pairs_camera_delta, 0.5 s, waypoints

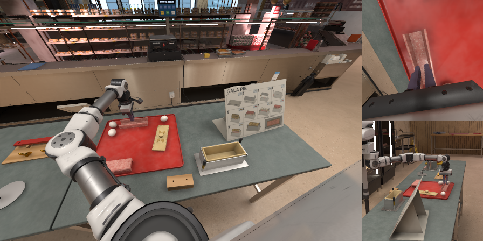R -308 -15 762, 1 72 69, 15 68 -71, 11. Base. Camera 1438, 0 -73 -69

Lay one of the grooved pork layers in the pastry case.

position x=+1 y=+16 z=+17 rotation rx=+0.0 ry=-0.3 rz=+0.4 grip=-3 | base forward=+0 left=+0 turn_left=+0.0
